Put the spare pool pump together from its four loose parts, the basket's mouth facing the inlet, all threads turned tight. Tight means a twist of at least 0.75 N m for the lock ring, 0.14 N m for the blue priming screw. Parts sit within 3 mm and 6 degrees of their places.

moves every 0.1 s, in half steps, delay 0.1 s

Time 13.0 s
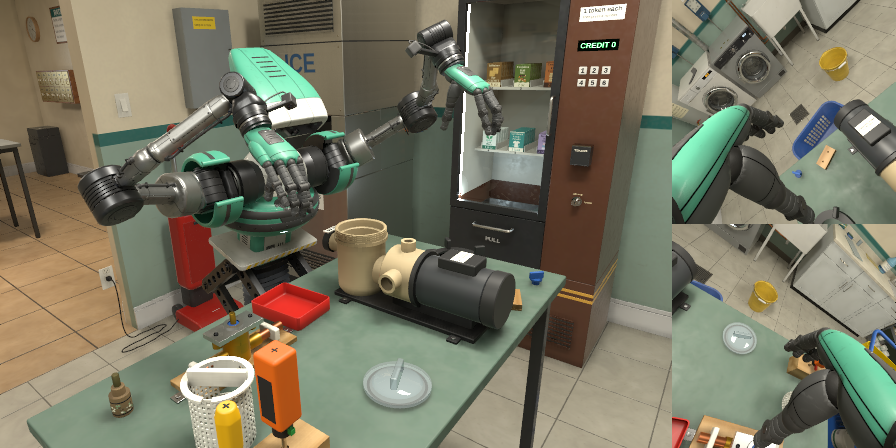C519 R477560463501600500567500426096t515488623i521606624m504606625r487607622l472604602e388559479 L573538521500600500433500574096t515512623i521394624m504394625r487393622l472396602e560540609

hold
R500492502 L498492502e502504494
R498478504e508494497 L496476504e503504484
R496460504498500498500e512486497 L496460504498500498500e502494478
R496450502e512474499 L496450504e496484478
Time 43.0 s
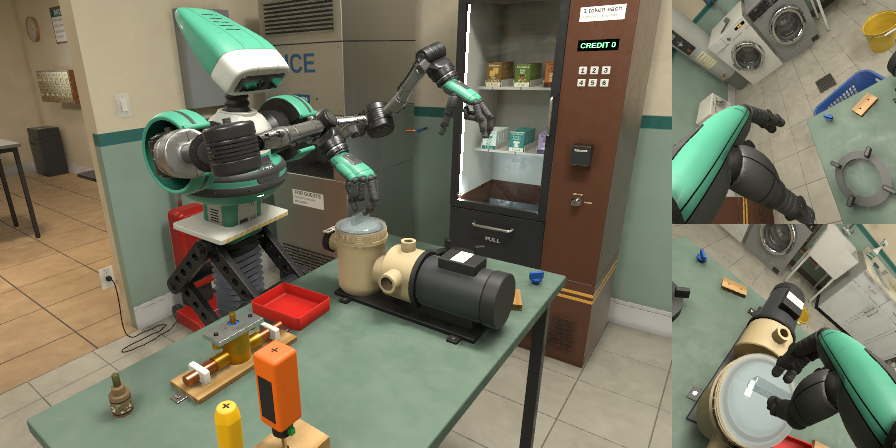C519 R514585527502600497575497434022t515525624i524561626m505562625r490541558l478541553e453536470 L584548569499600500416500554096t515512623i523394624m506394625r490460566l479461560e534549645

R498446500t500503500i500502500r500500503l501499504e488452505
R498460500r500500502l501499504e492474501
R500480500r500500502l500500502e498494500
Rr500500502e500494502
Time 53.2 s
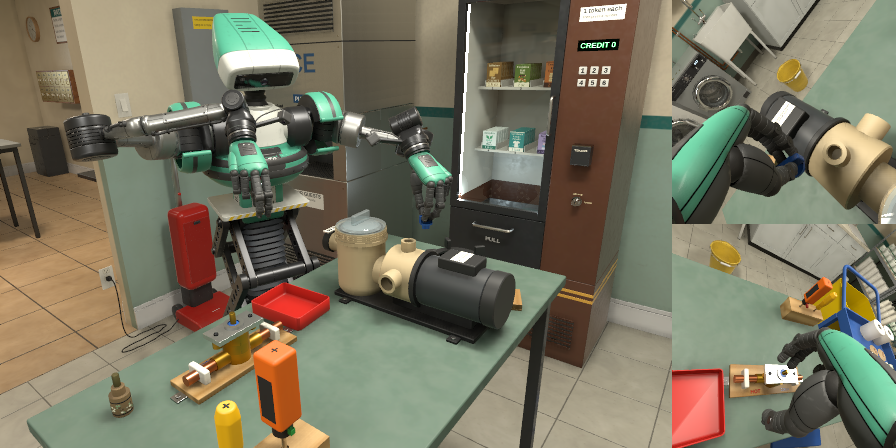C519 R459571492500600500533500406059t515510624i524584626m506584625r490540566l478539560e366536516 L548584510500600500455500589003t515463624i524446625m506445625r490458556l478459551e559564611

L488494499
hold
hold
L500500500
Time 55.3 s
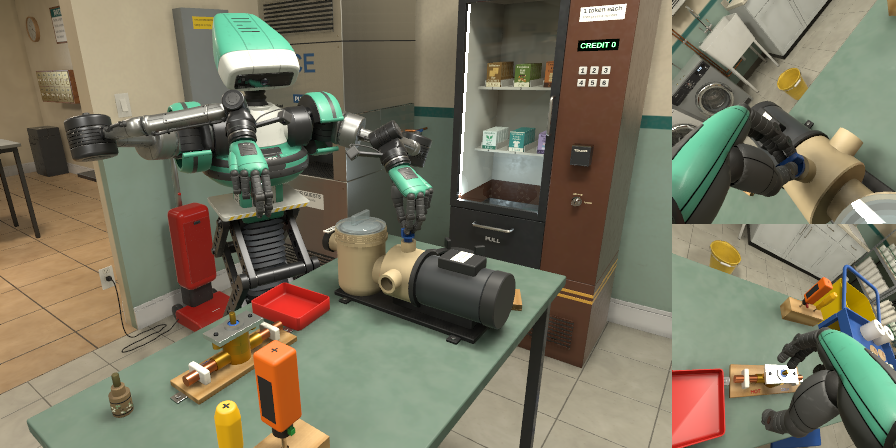C519 R459571492500600500533500406059t515510624i524584626m506584625r490540566l478539560e366536516 L539590505502600494454506589003t516463624i523445625m506445625r490457556l478459551e557567607

L498502500
L498500502500500500500
hold
Lt501485495i499510496
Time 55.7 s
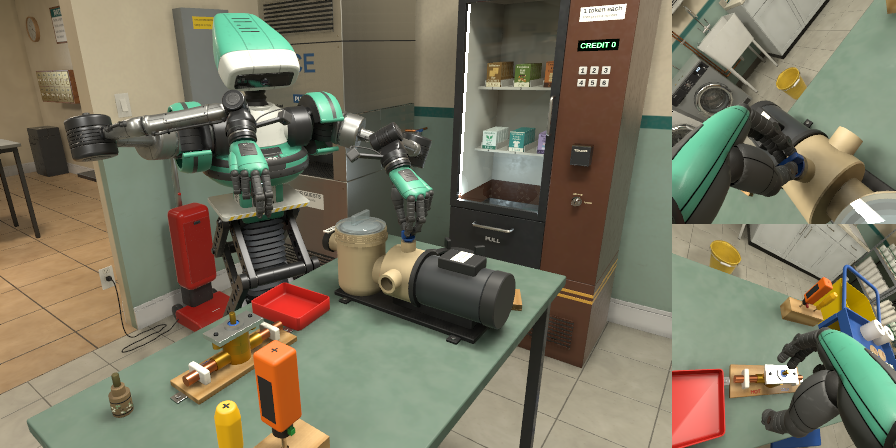C519 R459571492499600500533500406059t515510624i524584626m506584625r490540566l478539560e366536516 L539591505502600495455506589003t516463624i523445625m506445625r490457556l478459551e556567607

L498498502t501492498i500505498m500504498
Lt501500500i499500500m500501500
L498496500t500501500i499499500m500499500
Lt500502500i499499500m500499500
Lt500502500i500498500m500498500
Lt500502500i500498500m500497500
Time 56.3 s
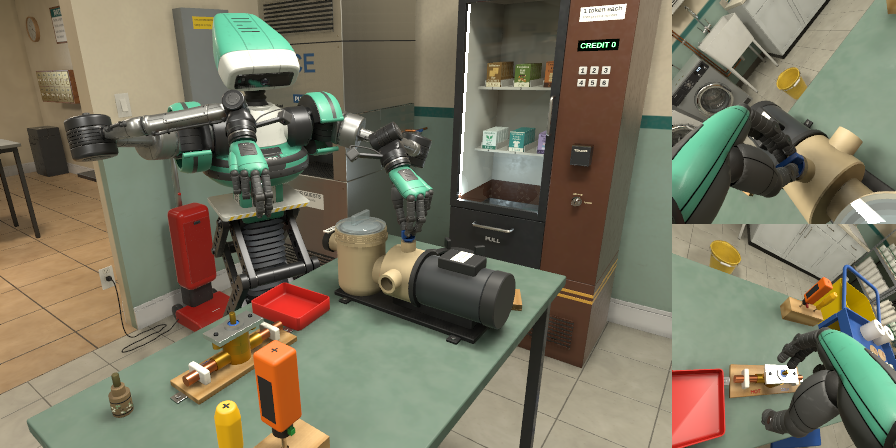C519 R459571492500600500533500406059t515510624i524584626m506584625r490540566l478539560e366536516 L539591505502600495454506589007t516465624i523442626m506443626r490457556l478459551e556567606

Lt500508500i500491499m500490499r500501504l500501502
Lt500507500l501502505
Li501494500r500503504l500501504
Lr500501505
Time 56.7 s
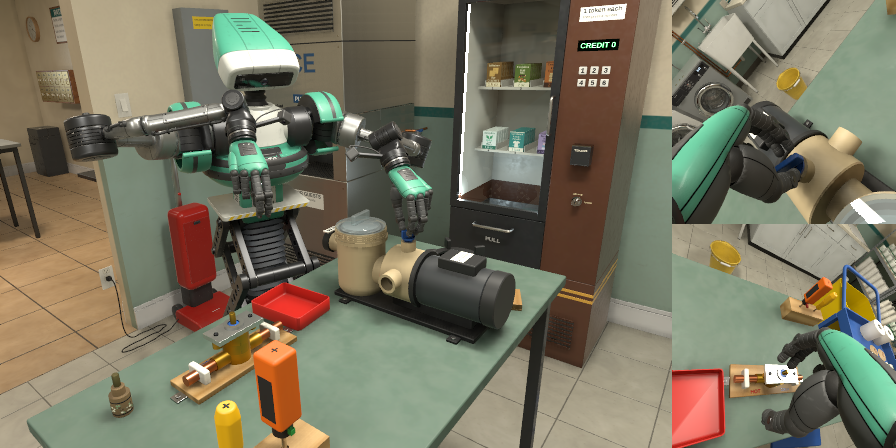C519 R459571492500600500533500406059t515510624i524584626m506584625r490540566l478539560e366536516 L539591505502600494455506589023t515472624i523434625m506434625r490458560l479460555e556567606

Lr500501505l500500502
R490500495 L500492502r500500504
R477500488 L500476502l500500502
R455498479 L503462508502498500500t500506500i500494500m500494500r500500501
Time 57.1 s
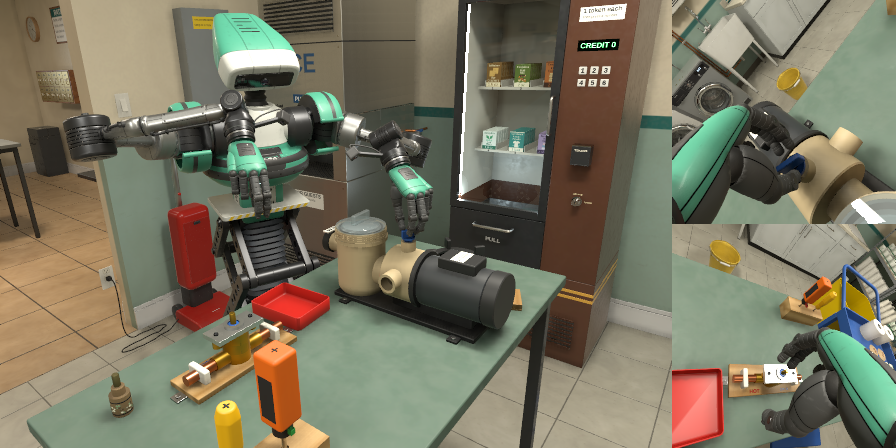C519 R458571492500600500533500406059t515510624i524584626m506584625r490540566l478539560e365536516 L539590505502600494454506589025t515473624i524433625m506433625r490460565l478460557e556567606

R434498467 L510454523504494502500t500508500i500493500m500493500r500500501l501500501
R425500460 L521466546506490502500i500494500l501500501
R423500460 L531496570506484502500
R436498467 L538524585506480504500l500501501
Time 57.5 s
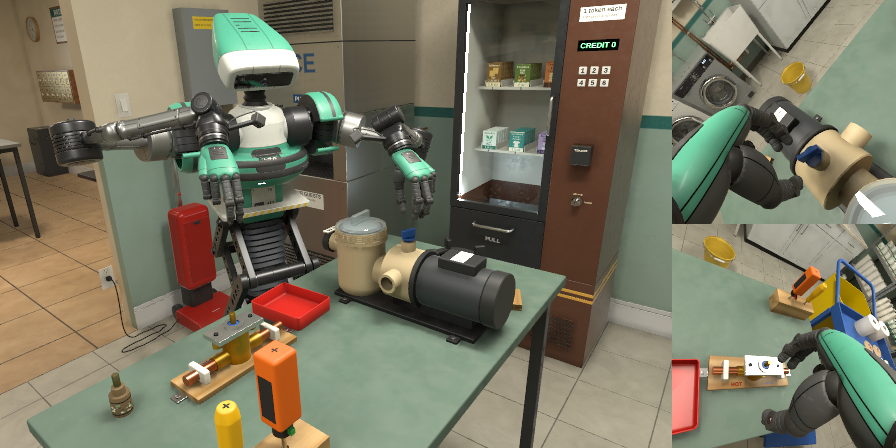C519 R443571484500600500533500406059t515510624i524584626m506584625r490540566l478539560e354539522 L542582512501600497449503586039t515480624i524426625m506426625r490460566l479460559e558563608

R455498479 L540538587504478502500e522498586
R475498488 L540544585502478500500
L538546585502478500500
R498500498 L538546585502478502500
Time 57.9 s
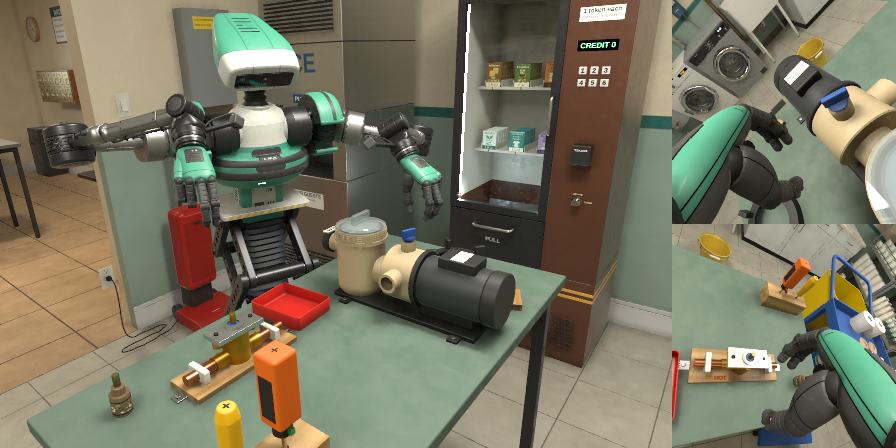C519 R435571480500600500534500406059t515510624i524584626m506584625r490540566l478539560e346541527 L550591531500600499436501577040t515481624i524426625m506426625r490460566l478461559e563563627

L538544583502478500500
L538542583502478500500
L536542585500478500500
L536544585500478500500
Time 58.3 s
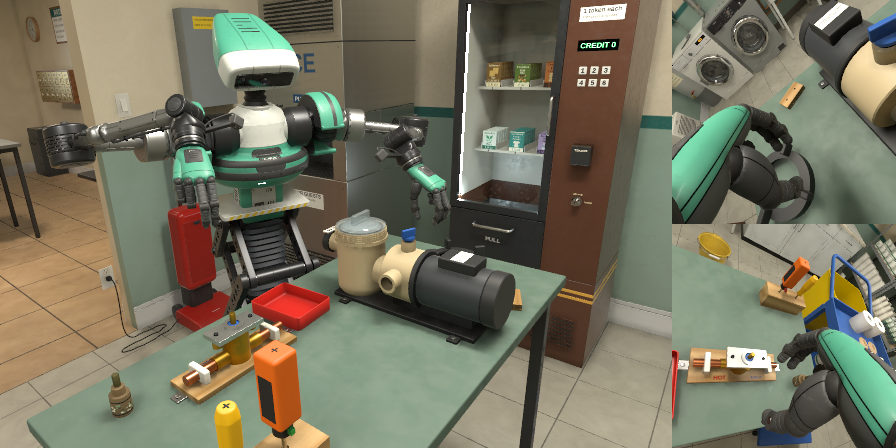C519 R435571480500600500533500406059t515510624i524584626m506584625r490540566l478539560e346541527 L559600550500600499424501565040t515481624i524426625m506426625r490460566l478461559e563559646

L538544585502480500500
L533550573502482500500
L522562552500486500500
L512562529500492500500
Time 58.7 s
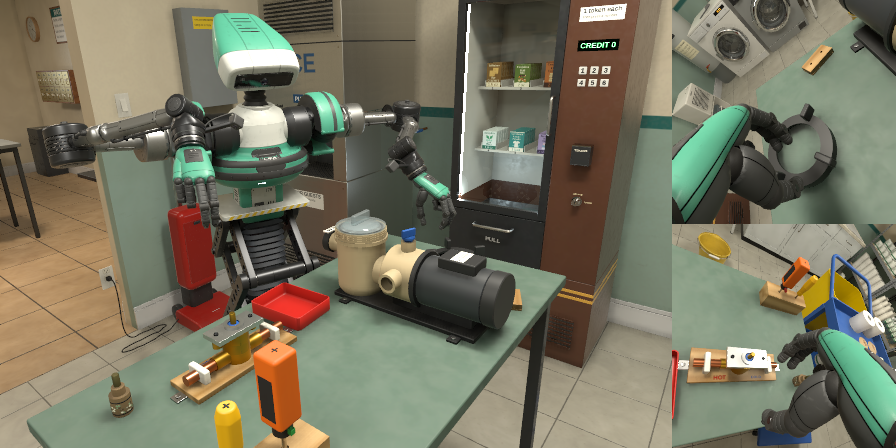C519 R435571480500600500533500406059t515510624i524584626m506584625r490540566l478539560e346541527 L566611566500600500415501553040t515481624i524426625m506426625r490460566l478461559e559549663

L505550510
L502530502
L500512500
hold
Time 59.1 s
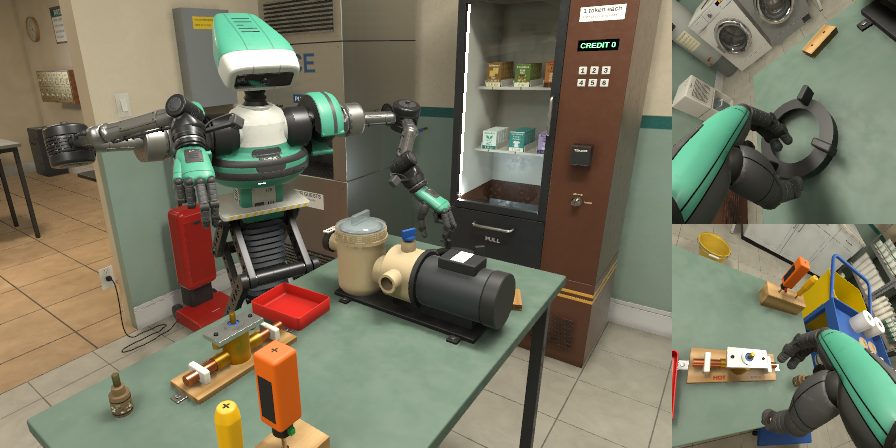C519 R435571480500600500533500406059t515510624i524584626m506584625r490540566l478539560e346541527 L567621569500600500414501551040t515481624i524426625m506426625r490460566l478461559e558549664

hold
L500498500
hold
hold
L500498500
hold
L500498500
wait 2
L500512498500502500500
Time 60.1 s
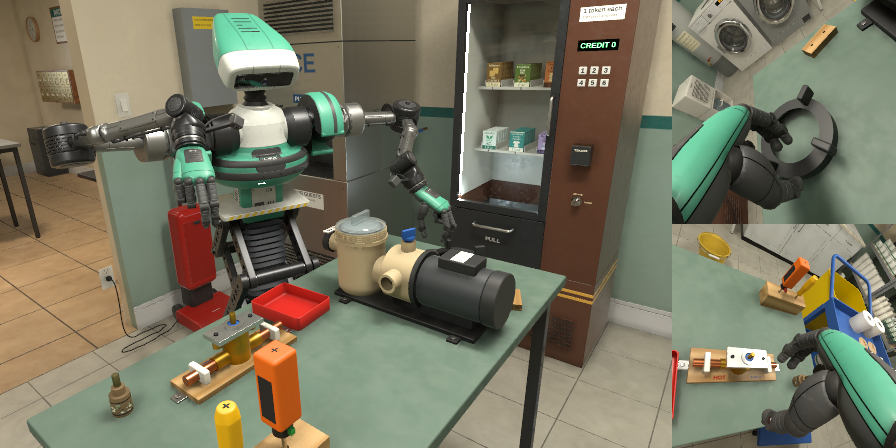C519 R435571480500600500533500406059t515510624i524584626m506584625r490540566l478539560e346541527 L567620569500600500414501551040t515481624i524426625m506426625r490460566l478461559e559549664

L500526498
L500532498500502500500
L498532500t500498500i500503500m500502500
L498532500t500495500i500505500m500504500
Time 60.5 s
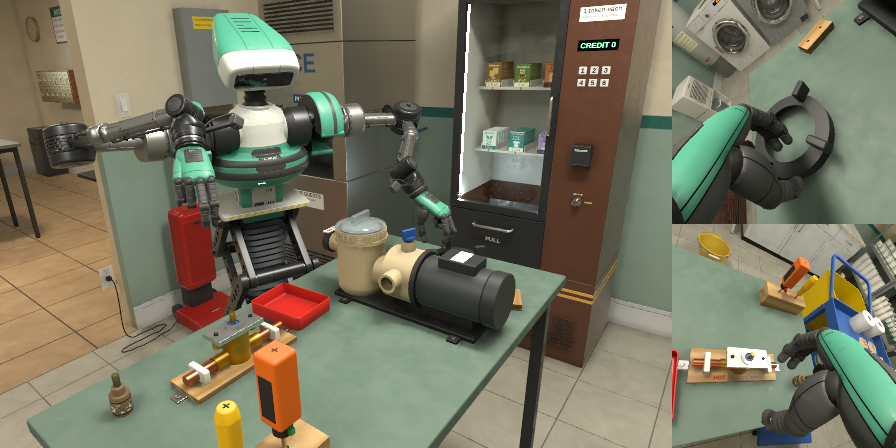C519 R435571480500600500533500406059t515510624i524584626m506584625r490540566l478539560e346541527 L567625568500600500415501552040t515481624i524426625m506426625r490460566l478461559e559551662

L500532500i500505500m500504500
L500530500t499496500i500504500m500504500
L498524500t500499500i500502500m500501500
L500512500t500492499i499505499m500504499r500500498l501500499
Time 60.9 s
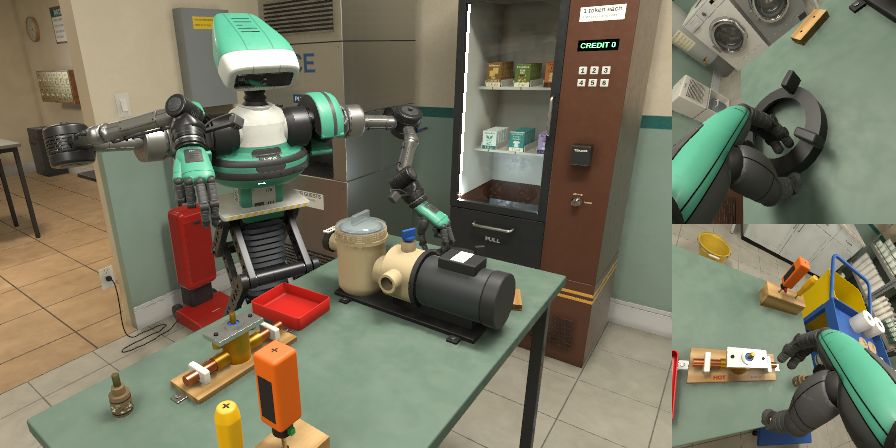C519 R435571480500600500533500406059t515510624i524584626m506584625r490540566l478539560e346541527 L567632568500600500415500553030t515476624i524431626m506430625r490460566l478461559e559554661

L500504502t500501500i500501500m500499500r499500500l501500500
Lt500494499i500504499m500503499r500500499l500500499
Lt501488497i499507498m500507498r500500497l500500498
Lt502481494i499511497m500510497l501500497
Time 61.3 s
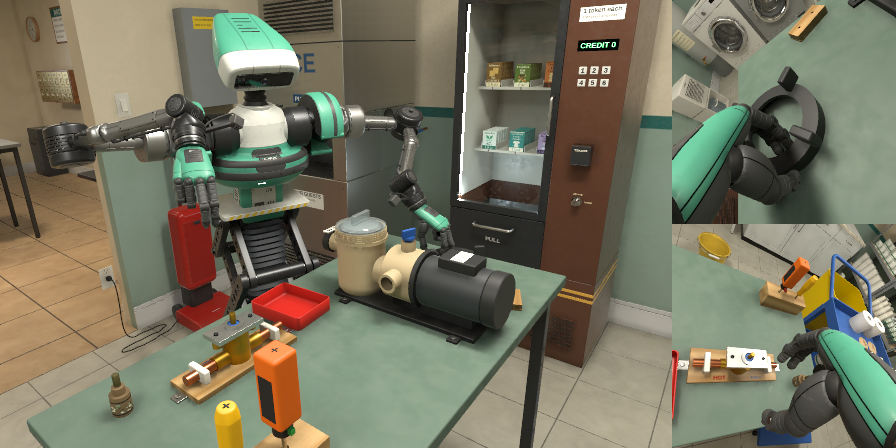C519 R435571480500600500533500406059t515510624i524584626m506584625r490540566l478539560e346541527 L567634568500600500415501553025t515473624i524434625m506432625r490460565l479461559e559555661

Lt502481493i499511497m500509497r500500497
Lr500500497l501499498
Lt502481493i498512496m499509497l500500498
Li498513496r500500497l500500498
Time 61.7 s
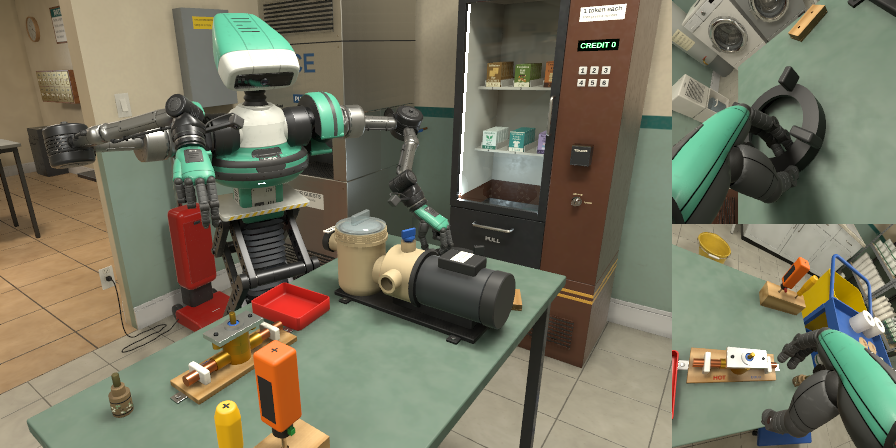C519 R435571480500600500533500406059t515510624i524584626m506584625r490540566l478539560e346541527 L567634568500600500415501553016t516468623i524436625m507436624r490460561l479461556e559555661

Lt502480493m499510497l500500498
Lr500499497l500499498
hold
L500496500
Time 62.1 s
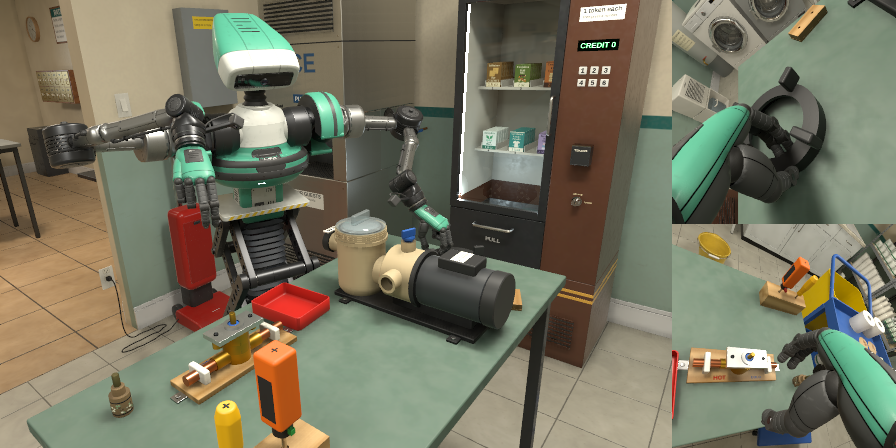C519 R435571480500600500533500406059t515510624i524584626m506584625r490540566l478539560e346541527 L567634568500600500415501553016t515468623i523437625m506437624r490460558l479460553e559555661

L500480500r500499499l500499499
L498460498
L483438491
L463424481498502498500t502480493r499499499l500499499
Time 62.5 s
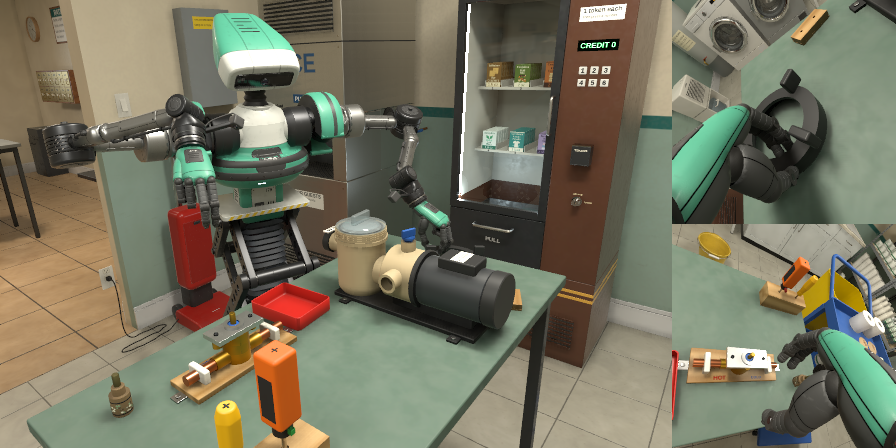C519 R435571480500600500533500406059t515510624i524584626m506584625r490540566l478539560e346541527 L567630568500600500415501552016t515468623i523437625m506437625r490459557l478459552e559553661

L450416476
L442416474498500496500
L440418472498500496500
L440418470498500496500e514524449
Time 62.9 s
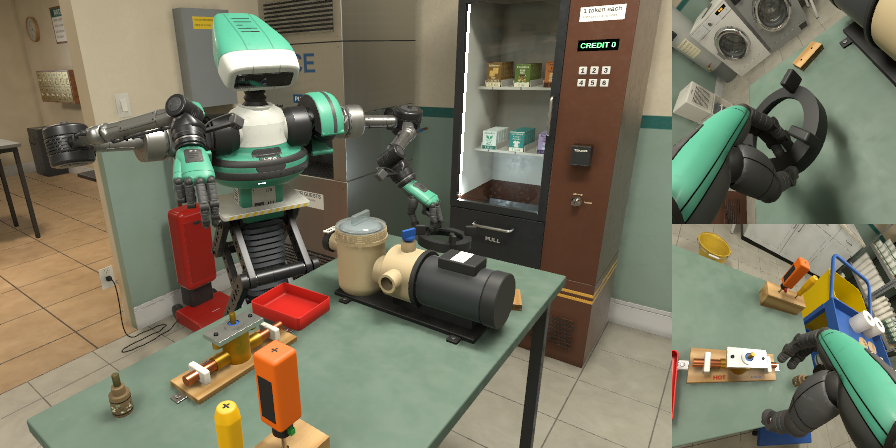C519 R435571480500600500533500406059t515510624i524584626m506584625r490540566l478539560e346541527 L557612564502600498415503553016t515468623i523437625m506437625r490458556l478458551e560553659

L438418469498502496500
L438418471498502496500
L438420471498500496500
L438422471498500498500
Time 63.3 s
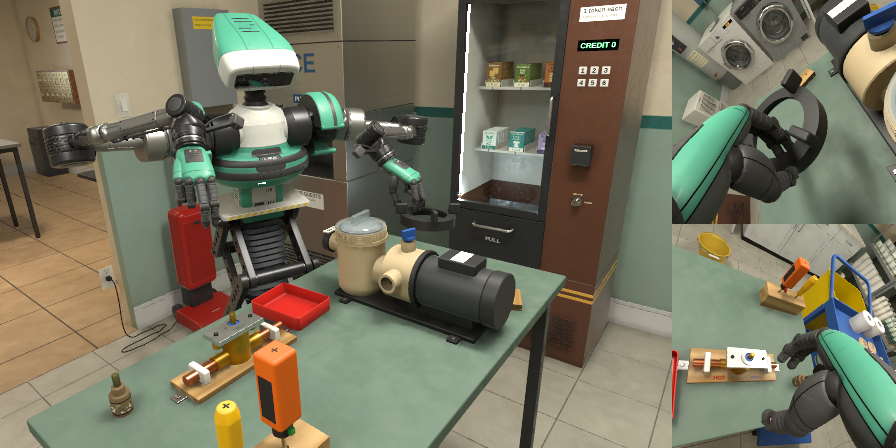C519 R435571480499600500533500406059t515510624i524584626m506584625r490540566l478539560e346541527 L544595557505600497416506553016t515468623i523437625m506437625r490458556l478458551e563559646

L438432469498502498500e501496402
L436444469e501458408
L428462465e495428409
L417482460e483418405
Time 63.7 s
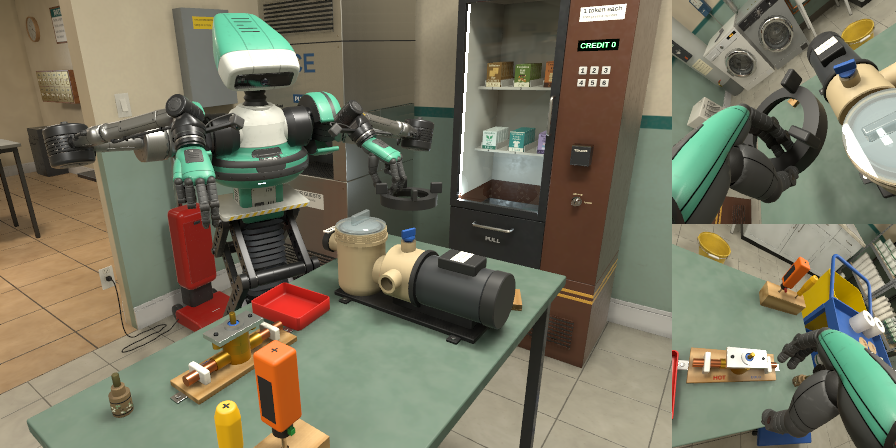C519 R435571480499600500533500406059t515510624i524584626m506584625r490540566l478539560e346541527 L532581552507600495416508554016t515468623i523437625m506437625r490458556l478458551e563558625

L413492460e473424406
L415496462m499511495r500499500e461442407
L430496467e463456427
L452498476e471462454
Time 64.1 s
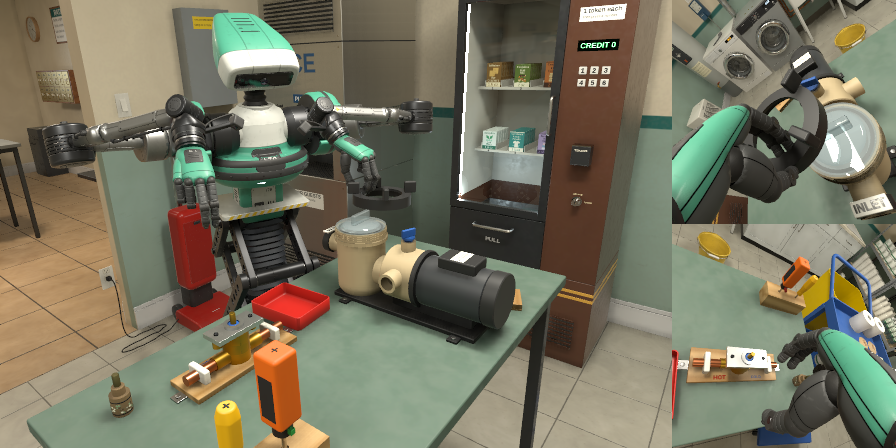C519 R435571480499600500533500406059t515510624i524584626m506584625r490540566l478539560e346541527 L511578542507600496416508554016t515468623i523437625m506437625r490458556l478458551e558542604

L475498490e483472479
L490498499
hold
hold
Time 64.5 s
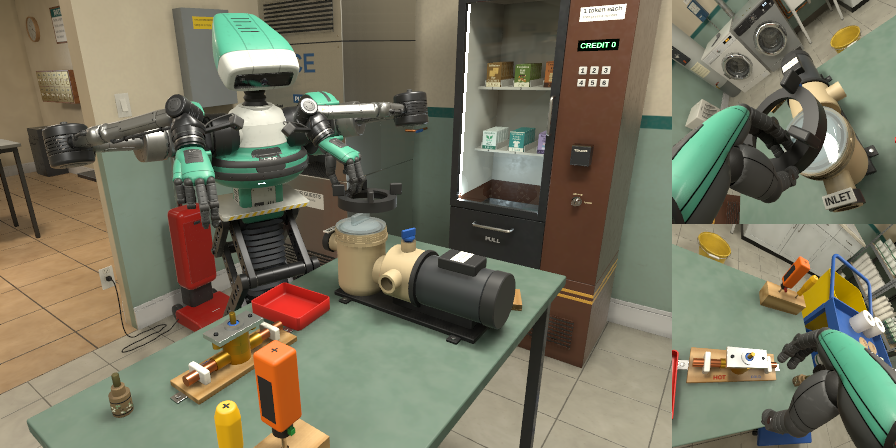C519 R435571480500600500533500406059t515510624i524584626m506584625r490540566l478539560e346541527 L504578539507600496416508554016t515468623i523437625m505437625r490457556l478458551e553536597

L500498498
L491500489502500498500e489484487
L481504481504500496500e478472474
L479512478504500496500e474470472
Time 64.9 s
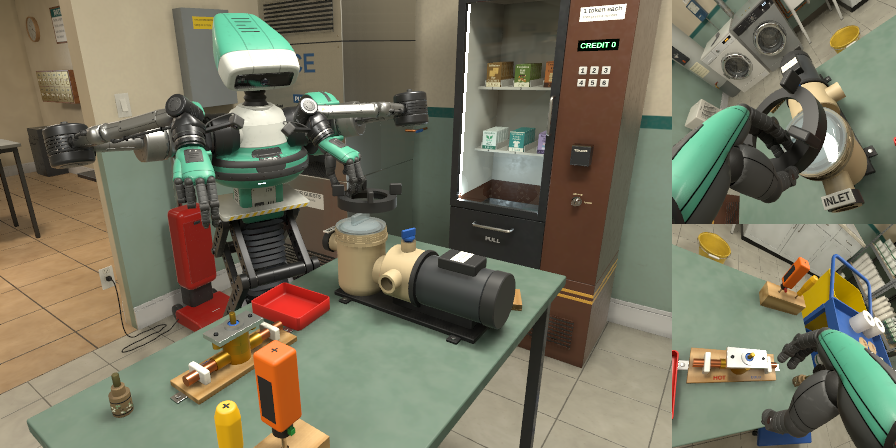C519 R435571480500600500533500406059t515510624i524584626m506584625r490540566l478539560e346541527 L504578538507600496416508554016t515468623i523437625m505437625r490457556l478458551e553535596

L481522481504500496500e479476478
L489528489e485478487
L498530498e490478497
Re498496502 L502528502e496484502
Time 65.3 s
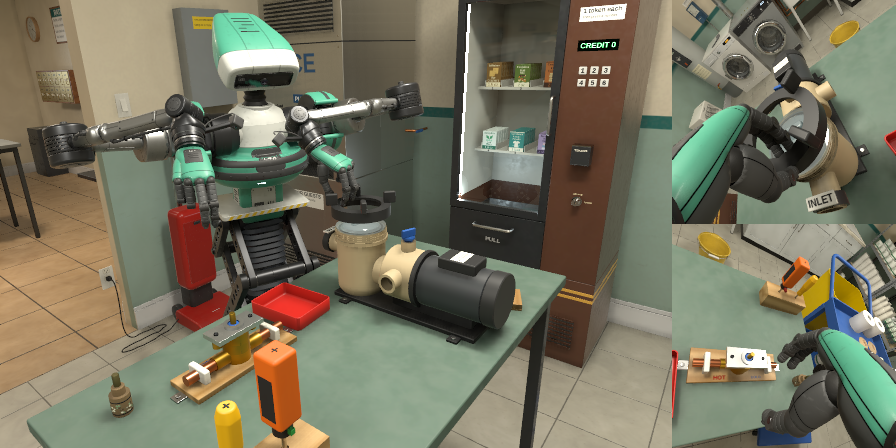C519 R435571479500600500533500406059t515510624i524584626m506584625r490540566l478539560e346541527 L500582534509600500416508554016t515468623i523437625m505437625r490457556l478458551e548530591

L500524502e498492500
L500510500
hold
L500498500
